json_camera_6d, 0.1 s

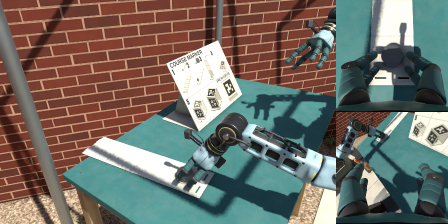R 488 -177 941, -64 77 -1, -17 -13 98, 112, tips 19 -66 131, 19 66 131, -19 66 131, -19 -66 131. L 70 184 802, -42 64 65, 51 -43 75, 58, tips 19 37 131, 19 -38 131, -19 -37 131, -19 37 131. Base. Camera 578, -5 -88 -47
{"right": {"position": [0.488, -0.177, 0.941], "rotation": [-0.747, -0.628, -0.216, -0.170, -0.134, 0.976], "gripper": 0.112, "thumb": [0.019, -0.066, 0.131], "index": [0.019, 0.066, 0.131], "middle": [-0.019, 0.066, 0.131], "ring": [-0.019, -0.066, 0.131]}, "left": {"position": [0.070, 0.184, 0.802], "rotation": [-0.755, -0.639, 0.146, 0.507, -0.429, 0.748], "gripper": 0.058, "thumb": [0.019, 0.037, 0.131], "index": [0.019, -0.038, 0.131], "middle": [-0.019, -0.037, 0.131], "ring": [-0.019, 0.037, 0.131]}, "base": [0.000, 0.000, 0.000]}

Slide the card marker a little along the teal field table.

{"right": {"position": [0.488, -0.177, 0.941], "rotation": [-0.746, -0.629, -0.217, -0.170, -0.136, 0.976], "gripper": 0.112, "thumb": [0.019, -0.066, 0.131], "index": [0.019, 0.066, 0.131], "middle": [-0.019, 0.066, 0.131], "ring": [-0.019, -0.066, 0.131]}, "left": {"position": [0.106, 0.194, 0.776], "rotation": [-0.756, -0.638, 0.147, 0.508, -0.430, 0.746], "gripper": 0.058, "thumb": [0.019, 0.036, 0.131], "index": [0.019, -0.037, 0.131], "middle": [-0.019, -0.037, 0.131], "ring": [-0.019, 0.037, 0.131]}, "base": [0.000, 0.000, 0.000]}
